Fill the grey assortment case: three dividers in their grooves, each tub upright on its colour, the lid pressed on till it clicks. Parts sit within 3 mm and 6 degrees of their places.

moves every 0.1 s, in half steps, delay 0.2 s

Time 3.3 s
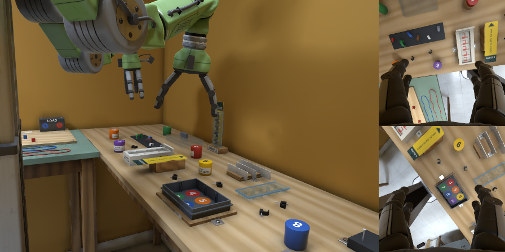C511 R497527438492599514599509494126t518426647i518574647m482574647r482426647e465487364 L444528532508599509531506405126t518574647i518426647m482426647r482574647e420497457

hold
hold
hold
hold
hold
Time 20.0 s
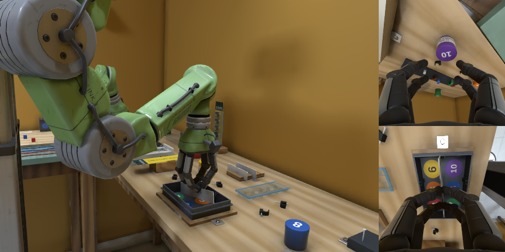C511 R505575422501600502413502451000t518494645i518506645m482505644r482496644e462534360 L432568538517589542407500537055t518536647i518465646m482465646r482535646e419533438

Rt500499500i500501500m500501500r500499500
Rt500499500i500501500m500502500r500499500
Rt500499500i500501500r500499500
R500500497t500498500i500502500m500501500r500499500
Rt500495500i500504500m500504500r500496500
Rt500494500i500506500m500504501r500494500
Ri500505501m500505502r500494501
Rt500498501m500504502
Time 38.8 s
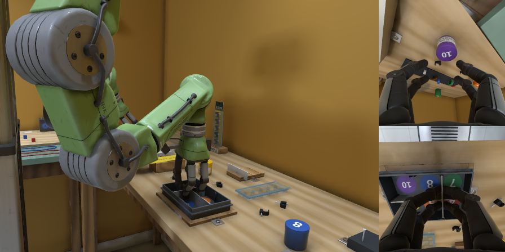C511 R501581427498600504450496586000t519493646i518509646m482509646r482493647e464540361 L432568538517589542407500537055t518536647i518465646m482465646r482535646e419534438

R500462500t500494500i500506500m500507500r500492500
R502438504500496500500i500504500m500504500r500494500
R508426510500490500500
R518436522500480500500t500499501m500500501
R527460530499468499500
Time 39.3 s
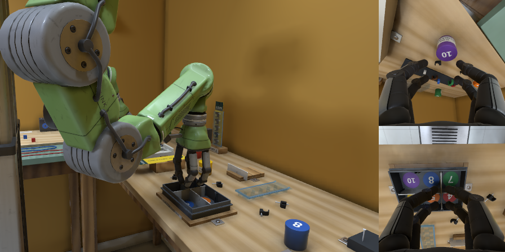C511 R502570428498600504447496585012t519486646i518514646m482515646r482485647e465535364 L432568538517589542407500537055t518536647i518465646m482465646r482535646e419534438

R533484538500462497500t500499500
R535496539501460499500
R533500541501460499500
R532500539500460497500
R532500537500460497500
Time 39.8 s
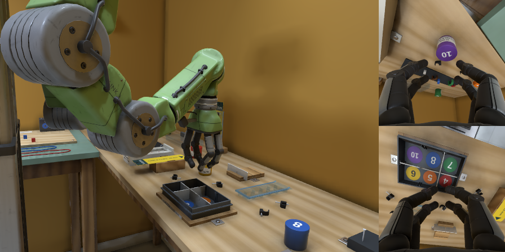C511 R509565436497600503426496567014t519485646i518514646m482515647r482485647e471530372 L432568539517589542407500537055t518536647i518465646m482465646r482535646e419534438

R532500537501462499500
R533500538503462497500
R533500538503462497500
R533500538500460497500
R533500538500460497500
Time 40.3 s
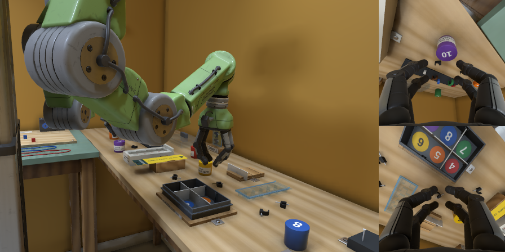C511 R517566446498600502407498537014t519485646i518514646m482515647r482485647e478527383 L432569539517589542407500537055t518536647i518465646m482465646r482535646e419534438

R530500538501460499500
R532500537501462499500
R532500537501462499500
R532500537501462499500
R532498539501462499500
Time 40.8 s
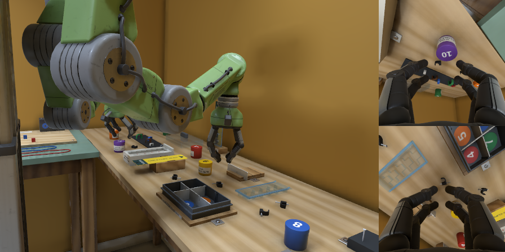C511 R527566457498600500400498499014t519485646i518514646m482515647r482485647e486523395 L433569539517589542407500537055t518536647i518465646m482465646r482535646e419534438

R532500539500460497500
R532500537500460497500
R530502535501462499500
R529510534501466499500
R524522527501470499500
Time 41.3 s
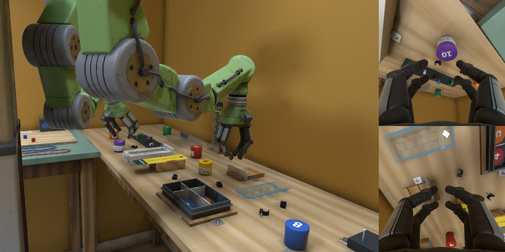C511 R535567467499600499406499465014t519485646i518514646m482515647r482485647e493518405 L433569539517589542407500537055t518536647i518465646m482465646r482535646e419534438

R516530518501480499500
R509532508501490499500
R501522501
hold
hold
